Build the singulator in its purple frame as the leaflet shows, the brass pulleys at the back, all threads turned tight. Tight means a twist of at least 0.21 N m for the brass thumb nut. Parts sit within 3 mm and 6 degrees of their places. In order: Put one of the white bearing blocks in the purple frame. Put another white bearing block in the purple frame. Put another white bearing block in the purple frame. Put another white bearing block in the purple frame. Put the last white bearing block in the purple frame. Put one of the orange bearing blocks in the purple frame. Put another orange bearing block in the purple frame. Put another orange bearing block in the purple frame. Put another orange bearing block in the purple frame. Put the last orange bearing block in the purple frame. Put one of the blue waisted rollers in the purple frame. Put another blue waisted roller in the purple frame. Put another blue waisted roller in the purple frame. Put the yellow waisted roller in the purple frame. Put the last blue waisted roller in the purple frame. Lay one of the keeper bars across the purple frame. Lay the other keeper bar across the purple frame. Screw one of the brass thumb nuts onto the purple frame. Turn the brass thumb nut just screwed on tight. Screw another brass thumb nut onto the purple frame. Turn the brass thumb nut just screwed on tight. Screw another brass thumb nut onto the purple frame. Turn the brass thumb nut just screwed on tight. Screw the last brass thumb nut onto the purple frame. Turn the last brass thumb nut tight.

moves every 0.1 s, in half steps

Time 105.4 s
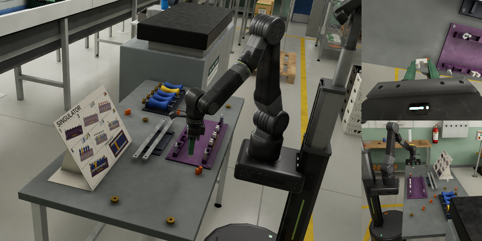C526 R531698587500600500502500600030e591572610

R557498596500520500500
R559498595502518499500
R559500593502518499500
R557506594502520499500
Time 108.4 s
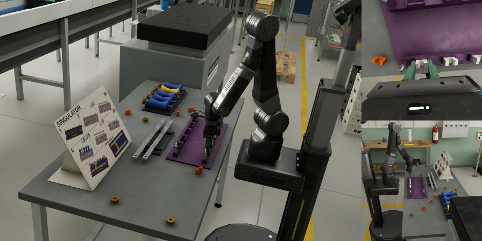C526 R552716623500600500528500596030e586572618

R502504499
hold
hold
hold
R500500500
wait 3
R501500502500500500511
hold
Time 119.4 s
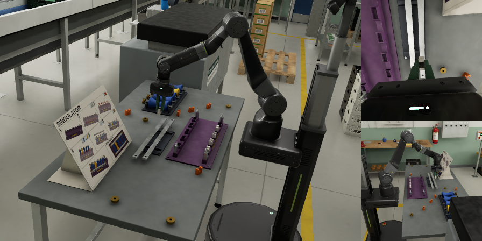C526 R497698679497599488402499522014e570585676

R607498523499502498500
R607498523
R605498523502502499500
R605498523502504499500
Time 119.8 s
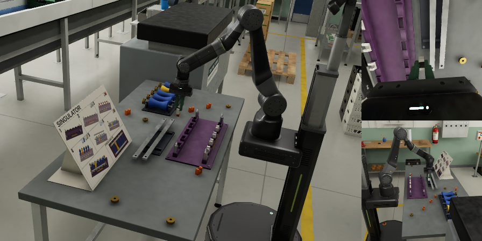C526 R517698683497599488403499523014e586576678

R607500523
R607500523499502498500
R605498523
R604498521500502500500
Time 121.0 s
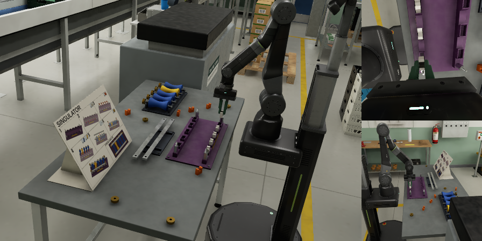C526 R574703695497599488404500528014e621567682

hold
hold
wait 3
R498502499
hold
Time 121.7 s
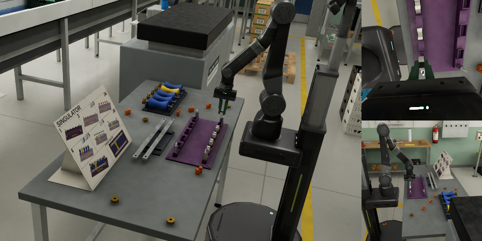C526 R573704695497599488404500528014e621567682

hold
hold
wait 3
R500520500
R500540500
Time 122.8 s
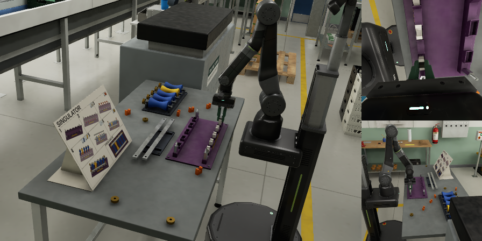C526 R573714695497599488404500528014e604570684

R502514499
hold
hold
hold
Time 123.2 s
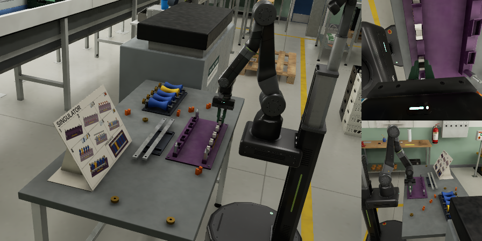C526 R573716695496599488404500528014e601571684

hold
R501500502500500500511
hold
hold
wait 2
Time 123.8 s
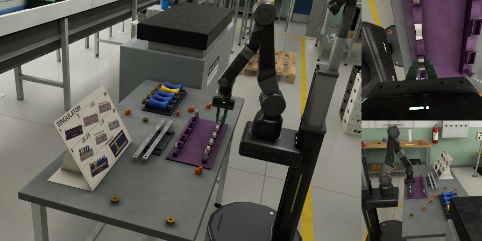C526 R573716695496599488404500528025e601571684

hold
R500488500
R499468498
R500450500502506499500
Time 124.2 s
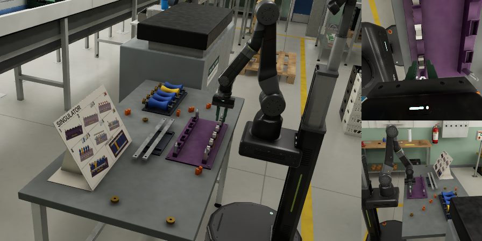C526 R573713695497599488404500528025e606569683

R499438502502516499500
R495440510500526500516
R489456518502534499500
R481472527502536499500
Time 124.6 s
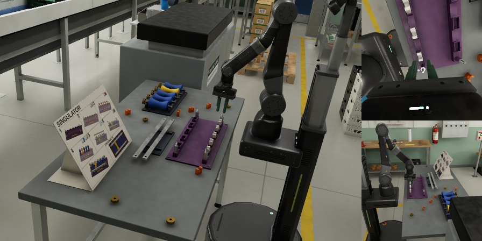C526 R572701698495599491411499545025e624567682

R477482530501536498500
R477488534501536498500
R477494534502536499500
R475498535502536499500
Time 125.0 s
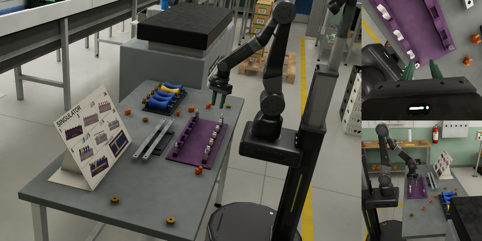C526 R566698705493600493427500568041e622567683

R475500535501536498500
R475500535501536498500
R477500534502538499500
R477500536502538499500
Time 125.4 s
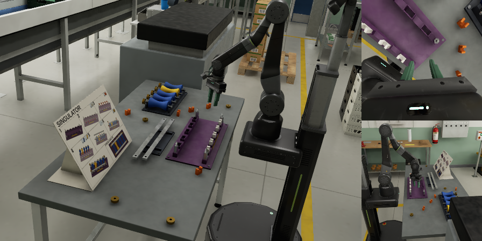C526 R561698712493600496449500586041e615568685

R477498536502536499500
R477500534501536498500
R477500534501536498500
R477500534501536498500
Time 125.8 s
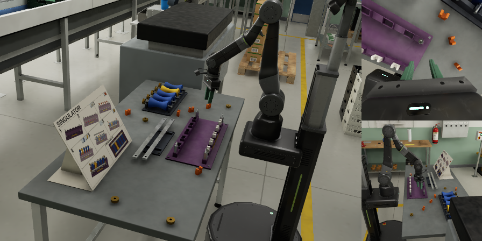C526 R555698720494600498475500597041e609569688

R479498533501536498500
R477498534500536500500
R477500534500536500500
R477500534501536498500
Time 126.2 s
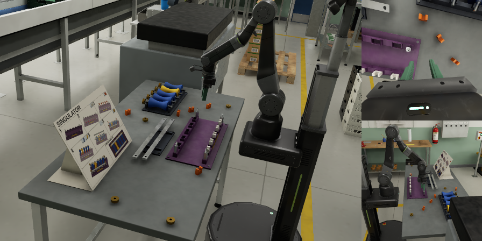C526 R551698727495600500500500600041e603570692

R477500534501536498500
R479500533499536498500
R479502533499536498500
R479504533499536498500
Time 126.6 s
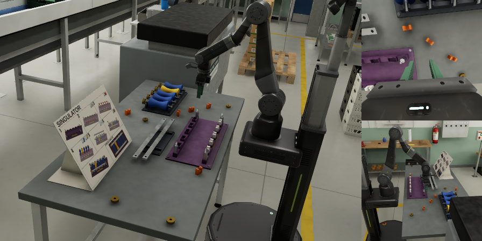C526 R545698736497600501531500595041e597573696

R479506533500536500500
R478510532500536500500
R479516529499536498500
R485524525499536498500
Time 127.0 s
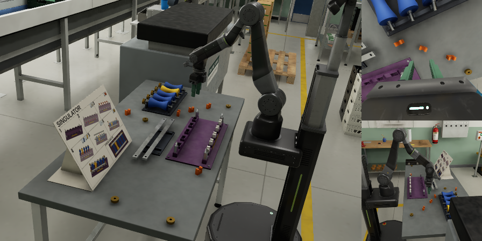C526 R540700742498600501553500585041e590576701

R489530518500536500500
R493534512500536500500
R497538505499536498500
R500536500499532498500
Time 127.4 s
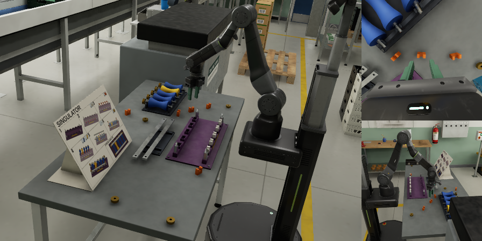C526 R538709746500600500577500564041e583580705

R501528498500524500500
R502518499500514500500
hold
hold
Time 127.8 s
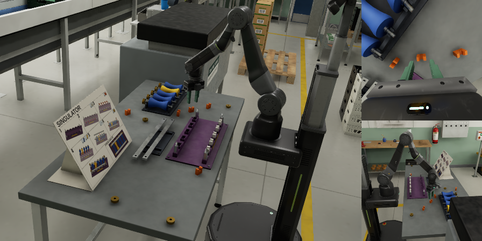C526 R538713746501600500584499554041e580582707

hold
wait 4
R503498497
hold
hold
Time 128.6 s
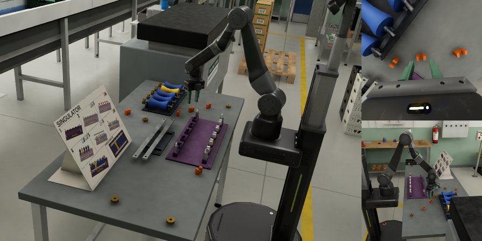C526 R538713746501600500584499554041e580582706

hold
R501512498501500502500
R501526498
R501538498
R501542498
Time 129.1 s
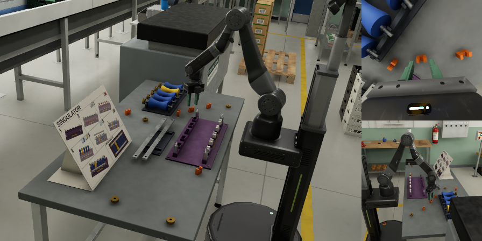C526 R538718746500600500584500554041e577585708

R502534499
R502522499
R504512499
hold
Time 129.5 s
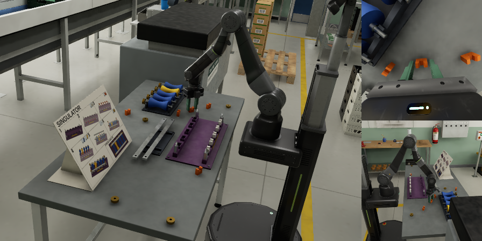C526 R538724746500600500584500554041e573588710

hold
R499498498500500500460
hold
R502498499
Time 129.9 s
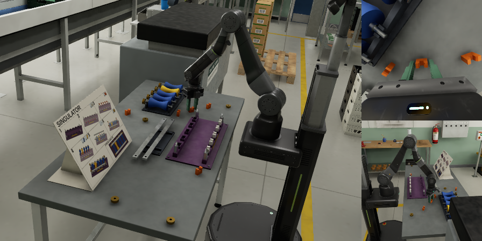C526 R538724746500600500584500554029e573588710

hold
hold
hold
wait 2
R501478498
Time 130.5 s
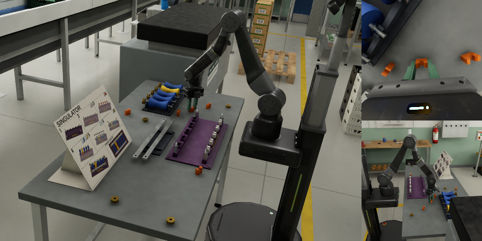C526 R538724746500600500584500554030e573588710

R501454498500498500500
R501424498500490500500
R502406491500482500500
R500410465500476500500
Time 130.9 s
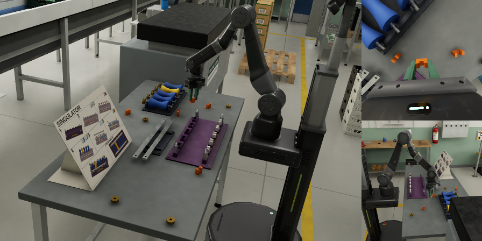C526 R538707744500600500578500562030e583580704

R498426436500472500500
R497452411500470500500
R497476397498470501500
R495492393498468501500
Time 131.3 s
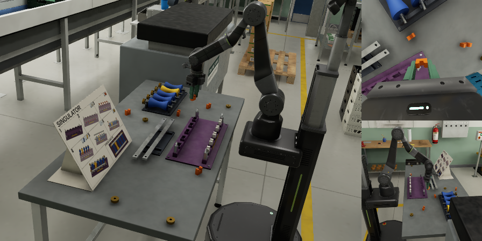C526 R537698727500600500564500576030e593574692

R497498392500468500500
R497500390500470500500
R497502390498470501500
R495508393498470501500
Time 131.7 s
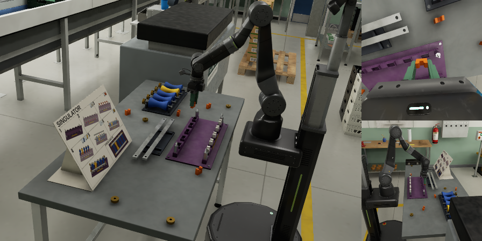C526 R536698700499600501542499591030e597572683

R496516401498472501500
R496526430498478501500
R499530461498486499500
R499520484498492501500
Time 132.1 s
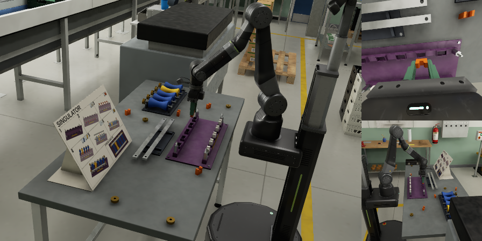C526 R535703687500600500528500596030e594573677

hold
R502500499500500500500
hold
hold
hold
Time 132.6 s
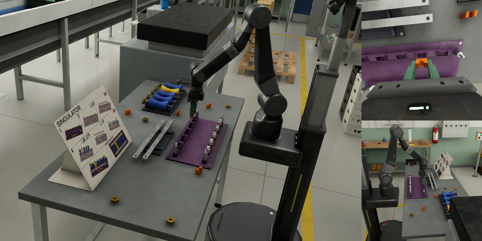C526 R535704686500600500527500596030e593573677

hold
hold
R501500502
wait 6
R502520501
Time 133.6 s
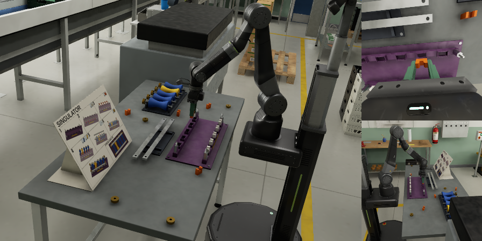C526 R535704686500600500527500596030e593573677

R504542499
R502548499
R502542499
R504534499
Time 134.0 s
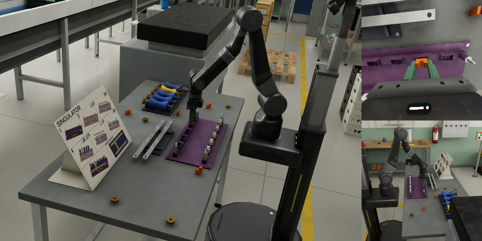C526 R536714686500600500527500596030e585577676

R504524499
R502512501
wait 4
R502500499500500500511
hold
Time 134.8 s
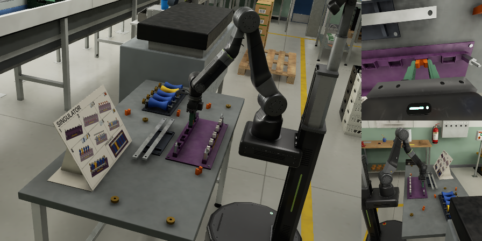C526 R536717686500600500527500596030e582578675

hold
hold
hold
hold
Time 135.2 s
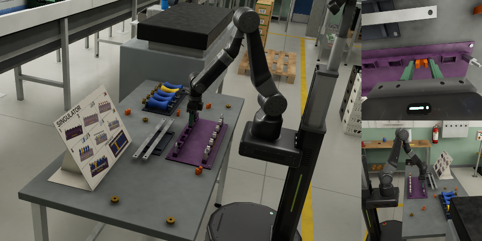C526 R536717686500600500527500596041e581578675

R501488502
R501472502
R501450502
R500428506
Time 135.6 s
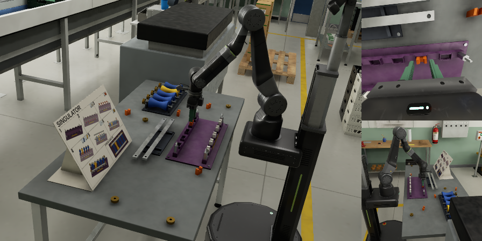C526 R535709687500600500527500596041e587576676

R493426527
R483442555500498500500
R473466579
R470486588
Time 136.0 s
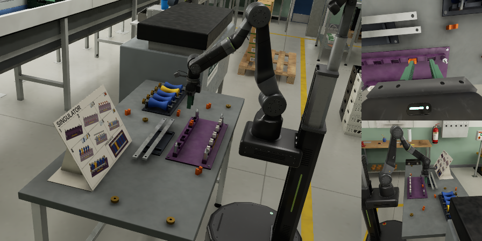C526 R531698700500600500527501596041e594573681

R468496591502498499500
R468500591502496499500
R470506590
R470512590500498500500
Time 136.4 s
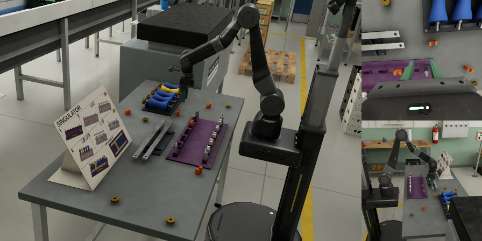C526 R523699720500600500525500597041e586576690

R475530578
R481556556502498501500
R488562531502498501500
R497552511
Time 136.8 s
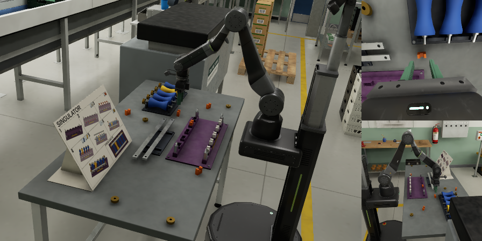C526 R519710731500600500523500597041e575583698

R502532501
hold
hold
hold
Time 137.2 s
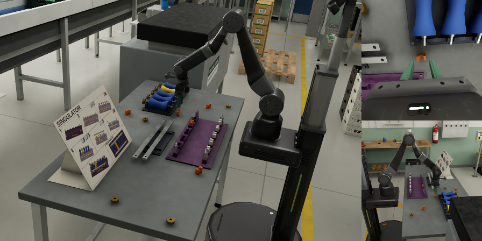C526 R520713731500600500523500597041e572585698

hold
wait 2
R499514498500498500500
R499528498
R499538498
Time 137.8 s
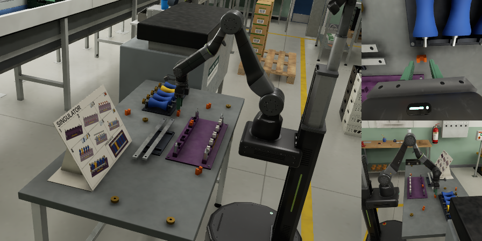C526 R519717731500600500523500597041e570587699

R502542499
R502534499500500500500
R502524499
hold
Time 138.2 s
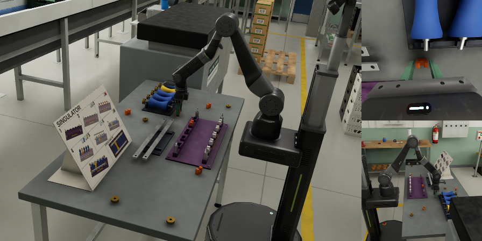C526 R519724731500600500523500597041e565591700

R502502499
R502498499500500500460
hold
hold
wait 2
